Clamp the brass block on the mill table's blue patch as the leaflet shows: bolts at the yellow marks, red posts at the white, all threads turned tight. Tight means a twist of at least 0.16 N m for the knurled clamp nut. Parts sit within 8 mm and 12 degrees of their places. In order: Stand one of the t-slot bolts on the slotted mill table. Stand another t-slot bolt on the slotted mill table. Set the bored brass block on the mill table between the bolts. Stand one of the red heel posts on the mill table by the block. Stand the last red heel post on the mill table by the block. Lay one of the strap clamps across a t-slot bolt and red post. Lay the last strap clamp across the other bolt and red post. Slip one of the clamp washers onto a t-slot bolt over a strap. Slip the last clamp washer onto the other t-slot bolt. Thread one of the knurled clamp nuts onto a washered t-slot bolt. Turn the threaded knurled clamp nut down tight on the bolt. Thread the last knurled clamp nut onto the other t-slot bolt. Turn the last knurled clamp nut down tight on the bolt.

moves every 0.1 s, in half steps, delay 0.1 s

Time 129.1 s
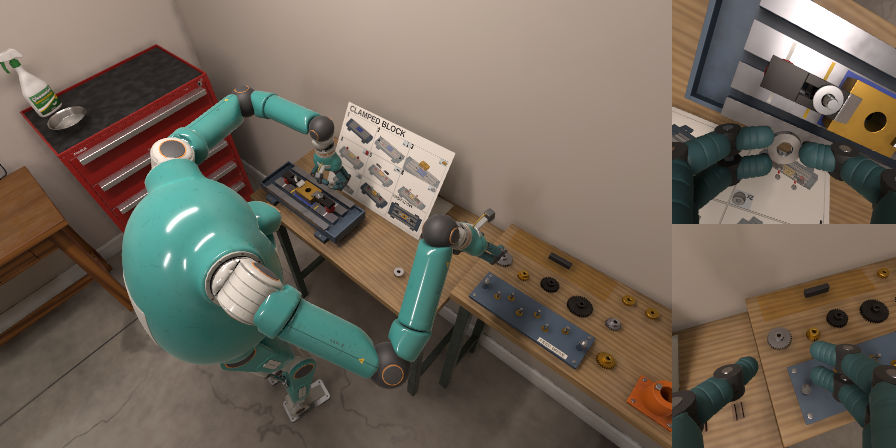C551 R570708394560572534549500413042t500470645i512529646m488529647e504711324 L465732481501600500406501533018t500519629i512485630m488484630e403674523

L404474555501470502500
L404478555500470500500e389464527
L409490552498470501500e392466517
L421506544498472501500
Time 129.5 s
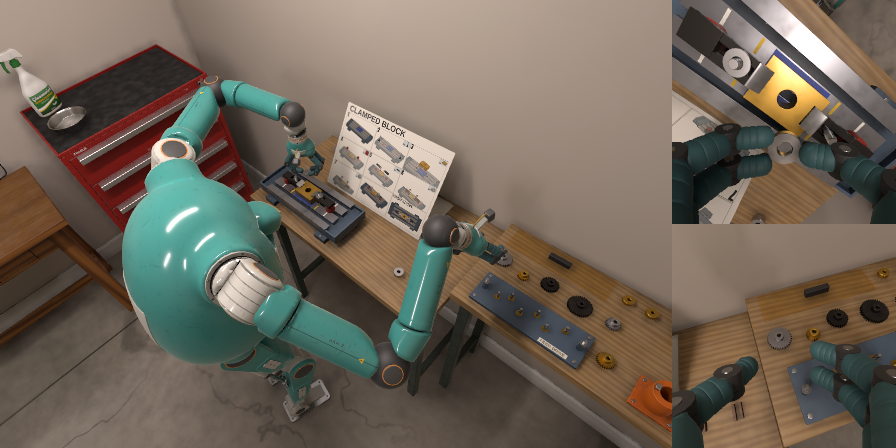C551 R570708394560572534549501413042t500470645i512529646m488529647e504711324 L445728493501600500401501511018t500519629i512485630m488484630e379668529

L449520529501478502500
L476524515501488502500
L493518505
L500506503500498500500i500503498
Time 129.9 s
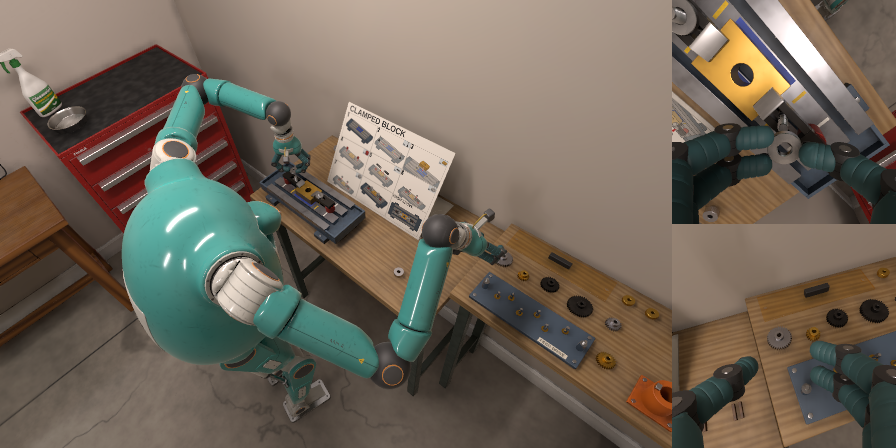C551 R570708394560572534549500413042t500470645i512529646m488529647e504711324 L438732497500600501400500500018t500519629i512485630m488484630e371667529

hold
L500500500
hold
hold
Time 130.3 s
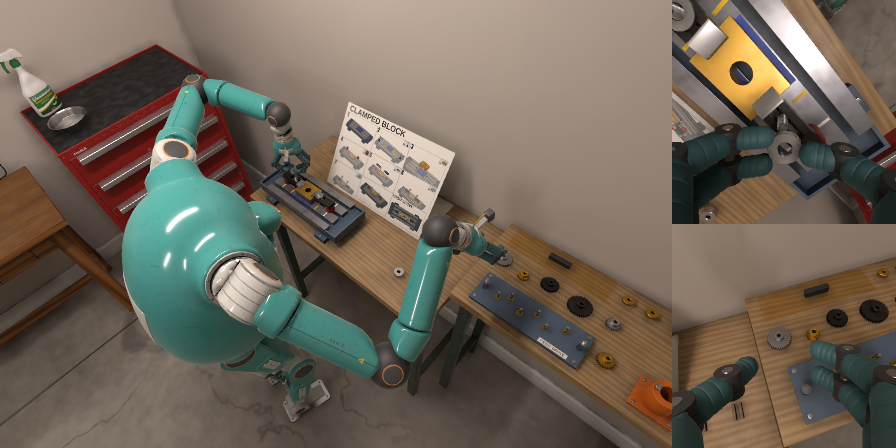C551 R570708394560572534549500413042t500470645i512529646m488529647e504711324 L438732497500600501400500500018t500519629i512485630m488484630e371667529

hold
L502508496498500504500
L504516492496500505500
L504520492496500505500
L502518496
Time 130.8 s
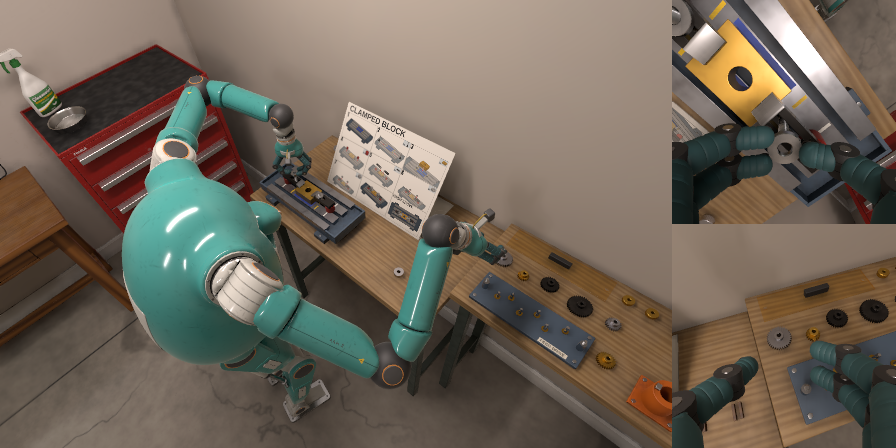C551 R570708394560572534549500413042t500470645i512529646m488529647e504711324 L438734496497600499400497500018t500519629i512485630m488484630e373669529

L500514497498500501500
L500512497
L500514500
L500514500
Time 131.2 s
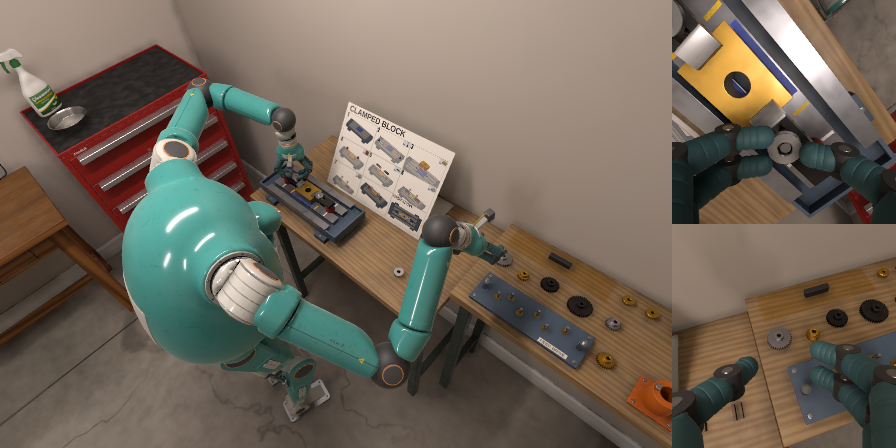C551 R570708394560572534549500413042t500470645i512529646m488529647e504711324 L438737495497600498400497500018t500519629i512485630m488484630e374671529

L500514500
L500514500t500498499i500502499m500502499
Lt500499500i500501500m500501500
Lt500501500i500499500m500499500
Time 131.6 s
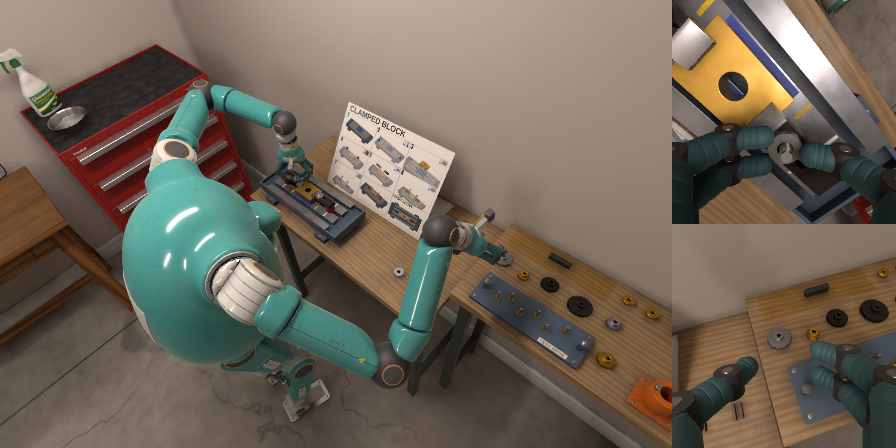C551 R570708394560572534549500413042t500470645i512529646m488529647e504711324 L438740495497600498400497500018t500519629i512485630m488484630e374672529

L500500500t500502500i500498500m500498500
Lt500504500i500496500m500496500
Lt500505500i500493500m500493500
Lt500503500
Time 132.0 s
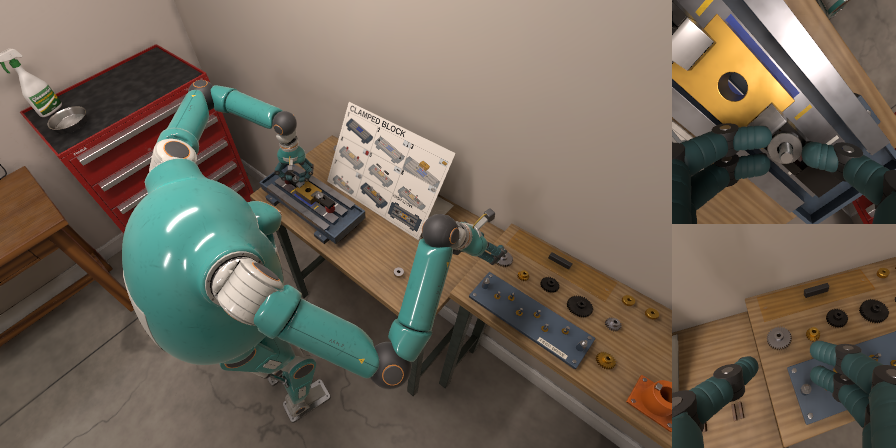C551 R570708394560572534549500413042t500470645i512529646m488529647e504711324 L438740495497600498400497500025t500523630i512481630m488481630e374672529

hold
hold
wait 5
L500488500
L500474500
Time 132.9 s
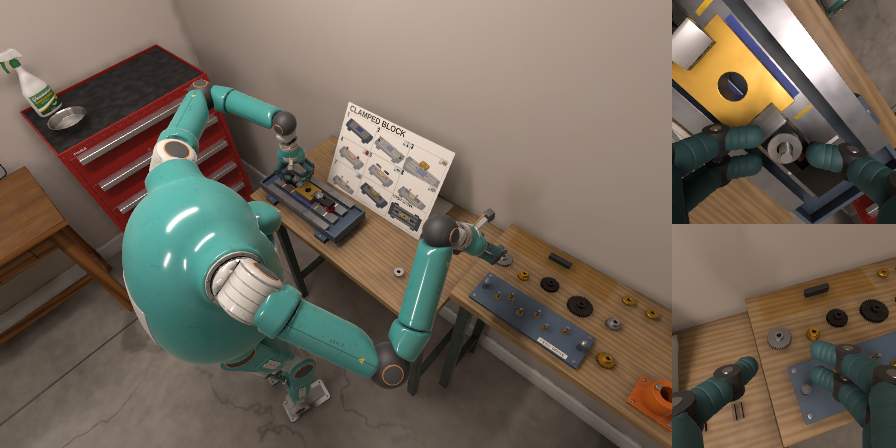C551 R570708394560572534549500413042t500470645i512529646m488529647e504711324 L438739495497600498400497500030t500524629i512478630m488477631e374672529

L500460500
L500452500
L500460500
L500474500
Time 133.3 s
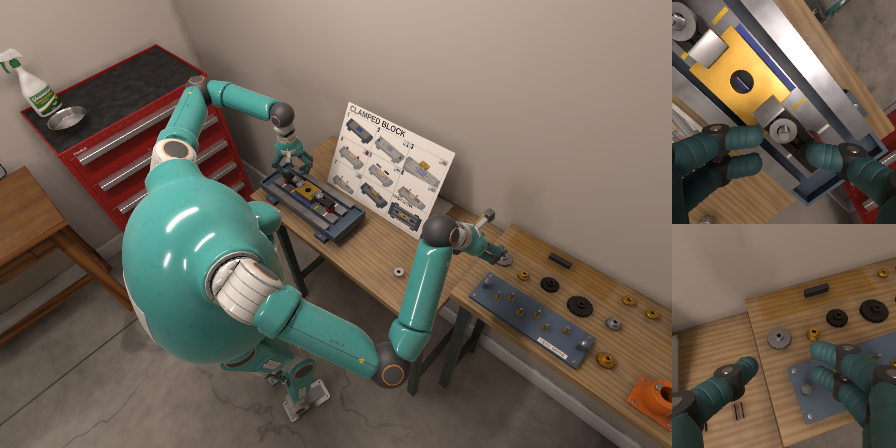C551 R570708394560572534549500413042t500470645i512529646m488529647e504711324 L438730495497600498400497500030t500524629i512477630m488477631e373668529

hold
L500496500
hold
hold
Lt500502502i500498502m500498502
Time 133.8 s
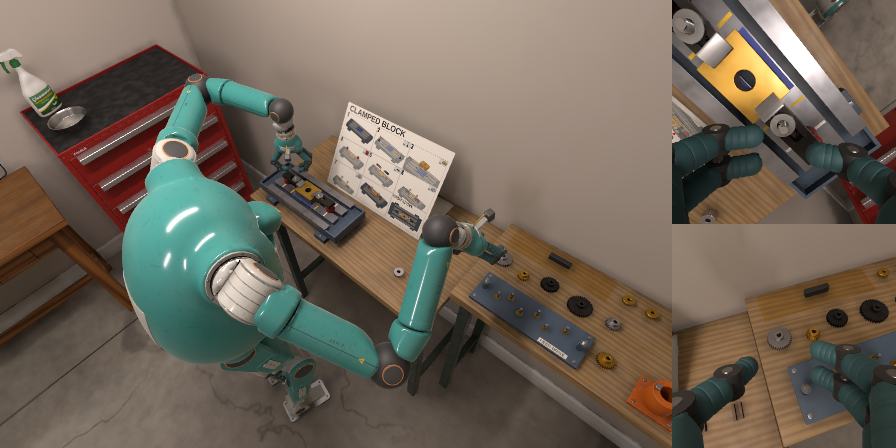C551 R570708394560572534549500413042t500470645i512529646m488529647e504711324 L438729495497600498400497500031t500525630i512477630m488477631e373667529

Lt500511511i500487511m500488511
Lt500530517i500469517m500469517
Lt500540514i500461514m500462514
Lt500536505i500467506m500467506
Lt500523499m500482500
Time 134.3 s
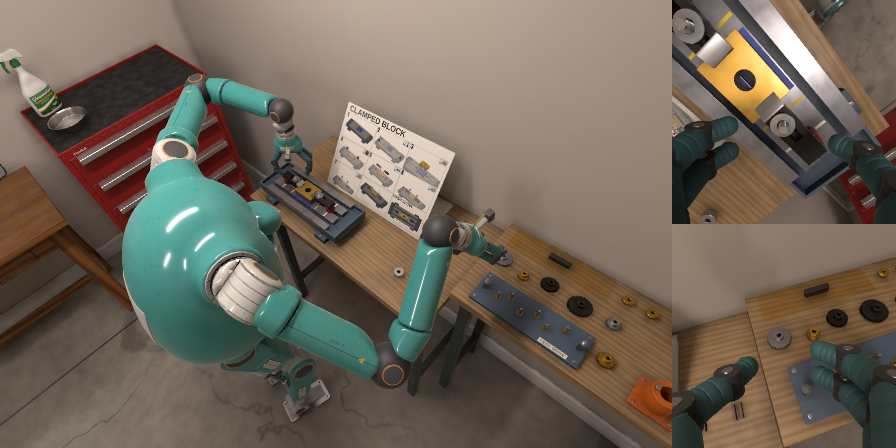C551 R570708394560572534549500413042t500470645i512529646m488529647e504711324 L438729495497600498400497500100t500559648i512442648m488442648e373667529

Li500489498m500489498
hold
Li500496499
L502492503500502500500t500491500i500508500m500508500
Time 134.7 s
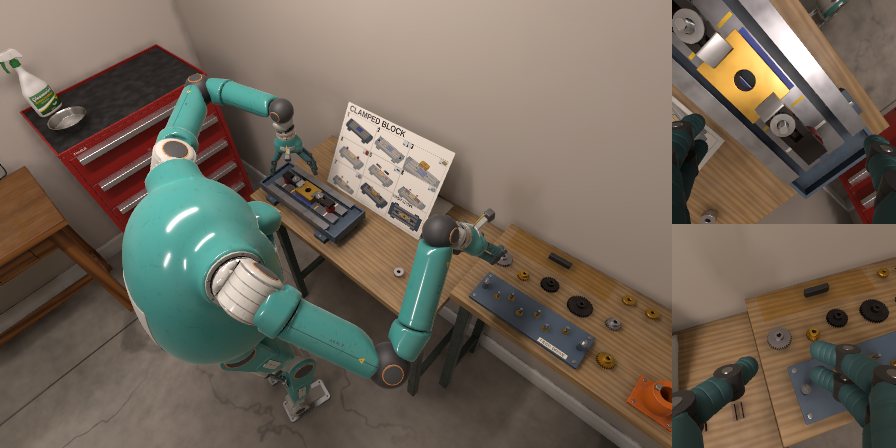C551 R570708394560572534549500413042t500470645i512529646m488529647e504711324 L438729495497600498400497500126t500575646i512427647m488427647e373667529

L503480510500504500500t500488500i500512500m500512500
L508476531502508499500t500489500i500511500m500511500
L513488564503512498500t500492499i500510499m500510499
L519506585502514496500t500493499i500511499m500510499
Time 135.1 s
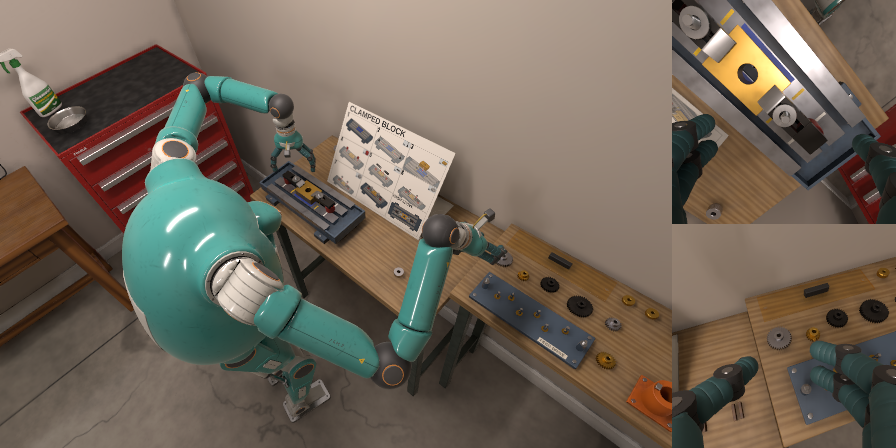C551 R570708394560572534549500413042t500470645i512529646m488529647e504711324 L440725500497600499400497504107t500563646i512439647m488439647e372665529

L520522594500514497500t500494500i500511500m500511500
L522530597503516498500t500494500i500512500m500512500e500506500
L521536595505518497500t500493500i500513500m500512500
L523534594505520497500t500492500i500512500m500512500
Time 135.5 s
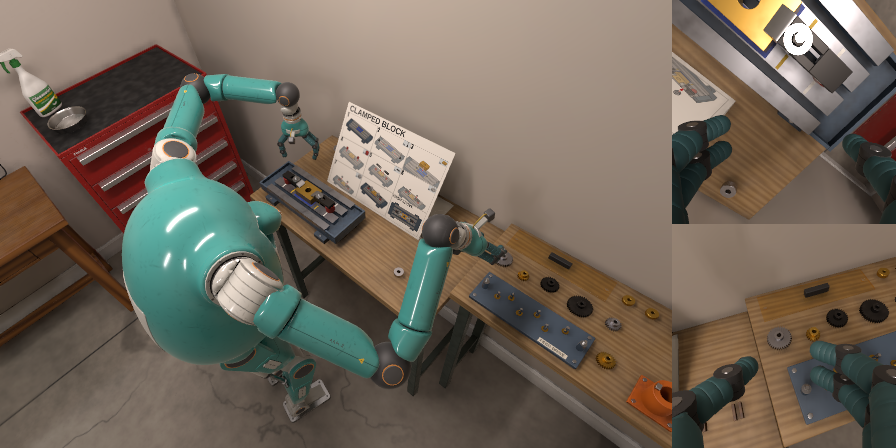C551 R570708394560572534549500413042t500470645i512529646m488529647e504711324 L444730520499600500401499515085t500555646i512453647m488453647e371667529

L523536594505524497500t500491500i500512500m500512500
L534532589507526495500t500491500i500512500m500512500
L548526581507524495500t500491500i500506500m500510500
L564518573505520497500t500491500i500505500m500505500
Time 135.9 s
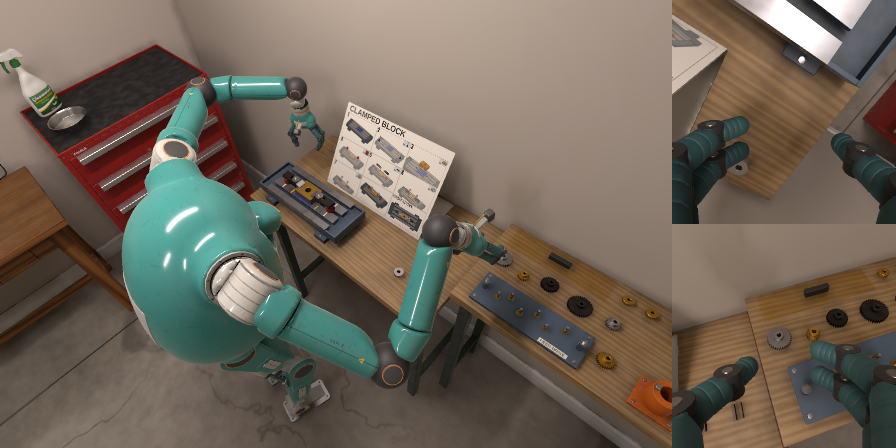C551 R570708394560572534549500413042t500470645i512529646m488529647e504711324 L451737540503600503405501532060t500545646i512468647m488467647e377672529

L576514566505516497500t500489500i500504500m500503500
L574522556505514497500t500489500i500503500m500502500
L565536547503512498500t500492499i500507499m500508499
L546540531503510498500t500497500i500501500m500501500
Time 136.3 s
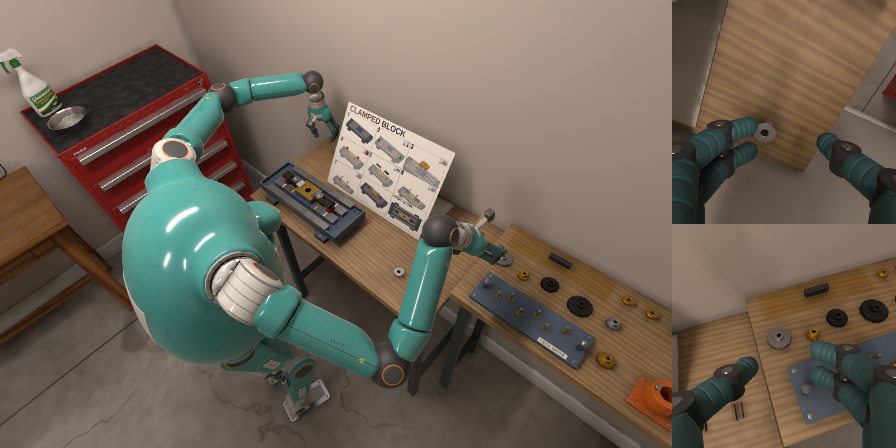C551 R570708394560572534549500413042t500470645i512529646m488529647e504711324 L466742554505600505410502543044t500532646i512472647m488472647e395678525

L525534514t500492498i500506499m500505499
L508522504t500499500i500498500m500497500
hold
L500504500
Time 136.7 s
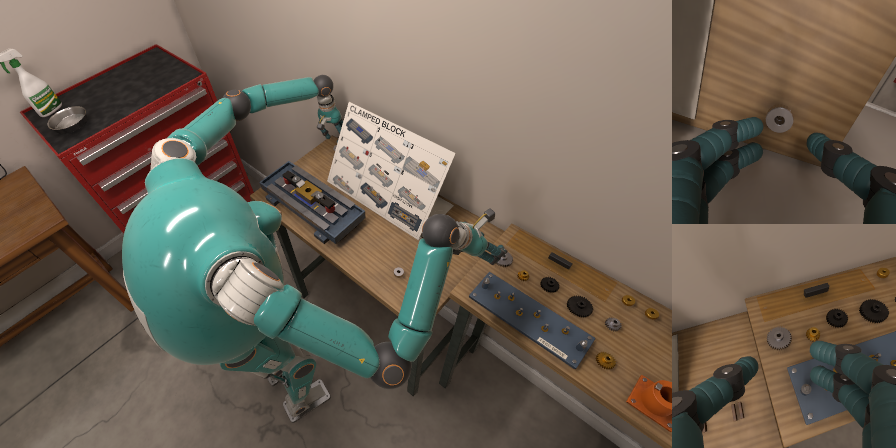C551 R570708394560572534549500413042t500470645i512529646m488529647e504711324 L470748557506600506411503546036t500527645i512475646m488474646e399681524

hold
hold
hold
hold
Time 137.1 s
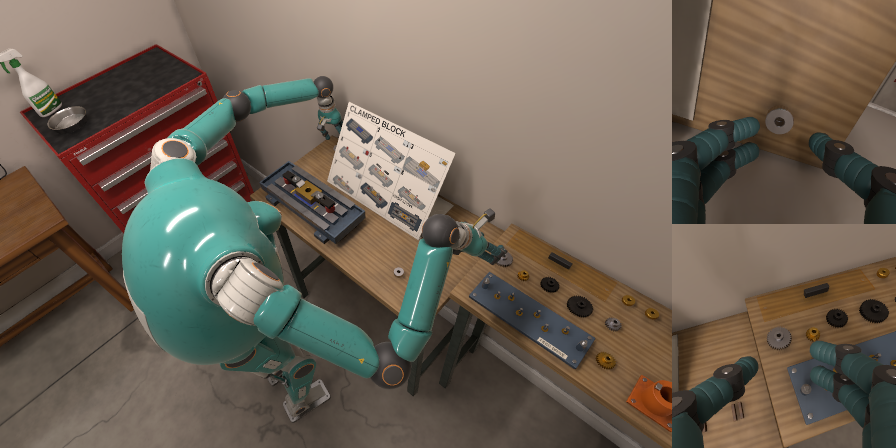C551 R570708394560572534549500413042t500470645i512529646m488529647e504711324 L470748557506600506411503546040t500529645i512473646m488472646e399681524

L504514499
L507530500500502500500
L506544501
L504546502
L503538500e510512493
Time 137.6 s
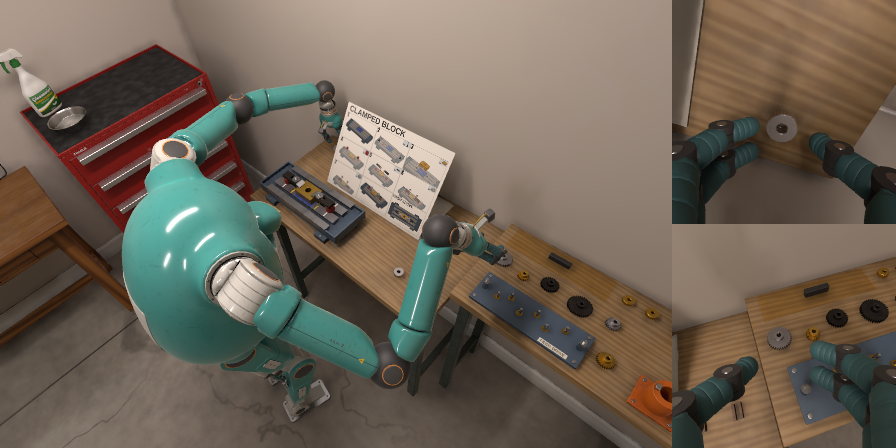C551 R570708394560572534549500413042t500470645i512529646m488529647e504711324 L471755557506600506411503546040t500529645i512473646m488472646e402685522

L502524499
L501508502
L500504500
hold
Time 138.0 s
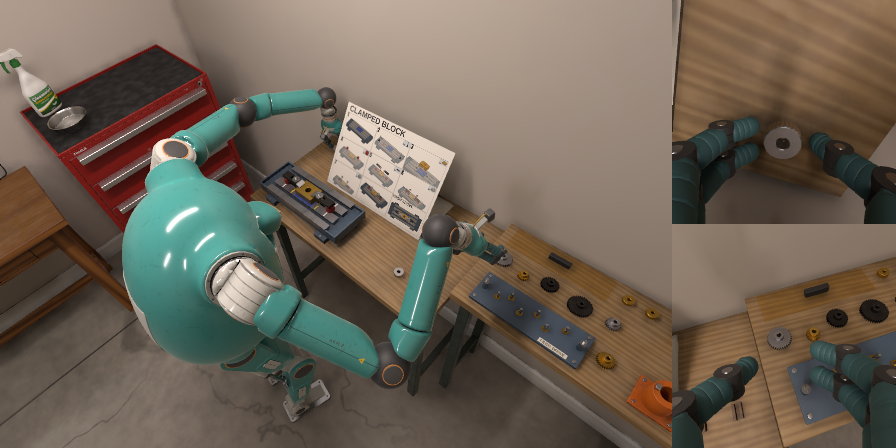C551 R570708394560572534549500413042t500470645i512529646m488529647e504711324 L472760557506600506411503546040t500529645i512473646m488472646e403686521

Lt500496500i500503500m500503500
Li500504500m500504500
Lt500495500m500504500
Lt500496500i500504500m500504500
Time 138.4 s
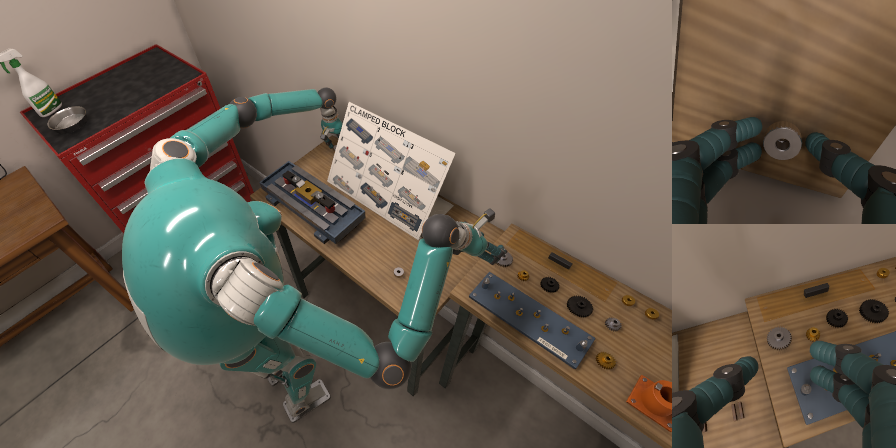C551 R570708394560572534549500413042t500470645i512529646m488529647e504711324 L472760557506600506411503546033t500525645i512476646m488475646e403686521

Lt500496500i500504500m500504500
Lt500496500i500504500m500504500
Lt500496500i500504500m500504500
Lt500496500i500504500m500504500
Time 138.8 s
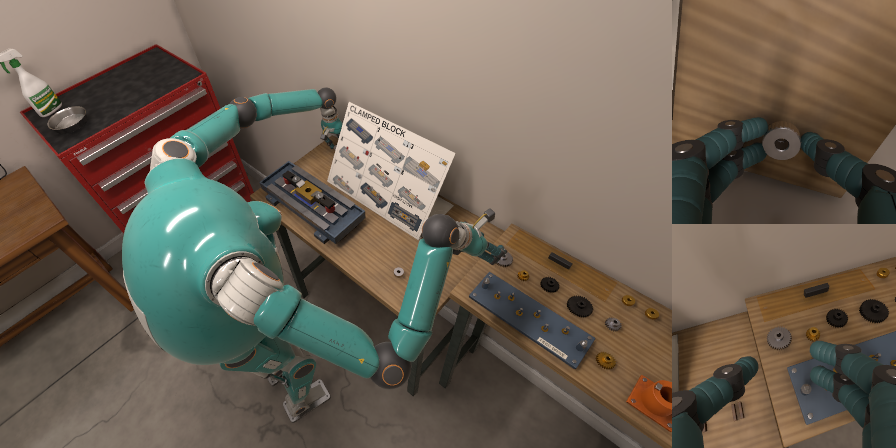C551 R570708394560572534549500413042t500470645i512529646m488529647e504711324 L472760557506600506411503546024t500521646i512480647m488480647e403686521

Lt500499500i500499500m500500501
Lt500494498i500504499m500504499
Lt500487495i500508497m500509497
Lt500484493i500512496m500512495
hold
Lt500485494i500512496m500513495
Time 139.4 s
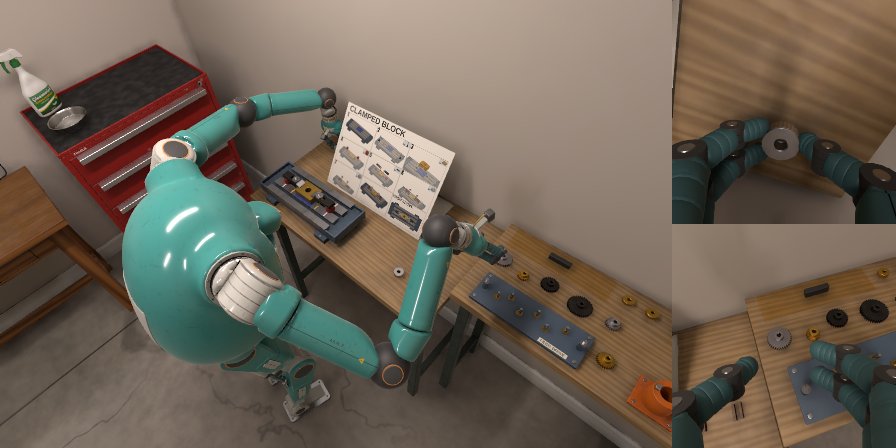C551 R570708394560572534549500413042t500470645i512529646m488529647e504711324 L472760557506600506411503546021t500518645i512481646m488480646e403686521

Lm500513496
Lt500486495
Li500512496
hold
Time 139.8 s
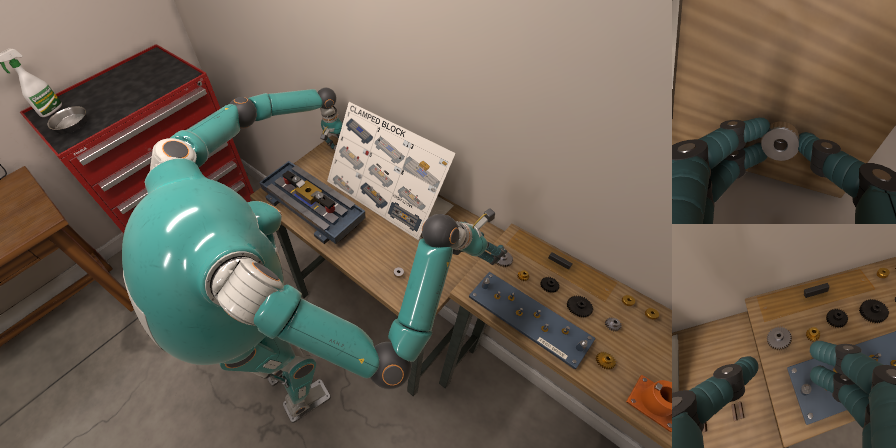C551 R570708394560572534549500413042t500470645i512529646m488529647e504711324 L472760557506600506411503546021t500518645i512481646m488480646e403686521

hold
L499484498501498502500
L494466495500494500500
L476446480500484500500
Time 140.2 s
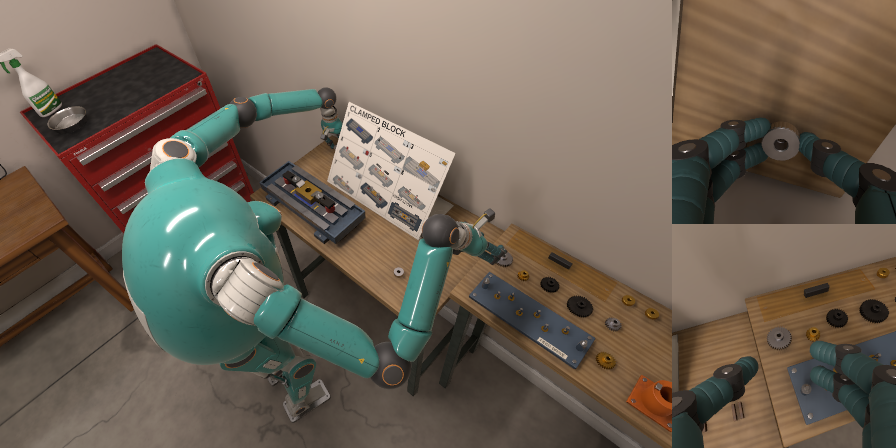C551 R570708394560572534549500413042t500470645i512529646m488529647e504711324 L472758557506600506411502545021t500519645i512481646m488481646e401684522

L455438461500472500500
L436444445500464500500
L428456433498462501500
L434460424498462501500e424464514
